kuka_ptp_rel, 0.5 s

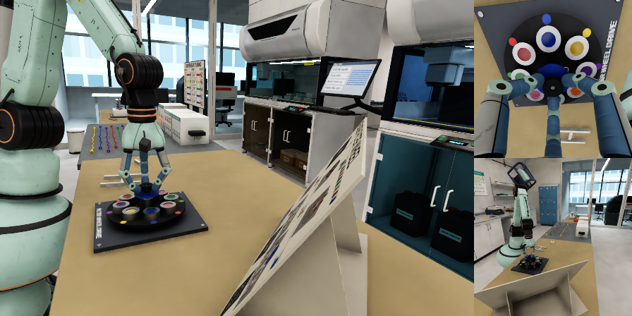R joints 61 1 132 12 44 161, 151 -283 85, 0 0 -100, -64 77 0, 28, tips 0 -22 146, 19 12 146, -18 11 146. Torso joints 232. Base. Camera -86 -878 328, 63 73 -27, 76 -65 4

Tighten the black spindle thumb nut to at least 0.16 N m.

PTP_REL {A1 0.04, A2 -0.08, A3 0.05, A4 0.10, A5 -0.07, A6 -55.64}
GRIP(35.5)
SET_thumb({thumb_x 0.0, thumb_y -1.3, thumb_z 0.0})
SET_index({index_x 2.1, index_y 1.3, index_z 0.1})
SET_middle({middle_x -2.6, middle_y 1.1, middle_z 0.1})
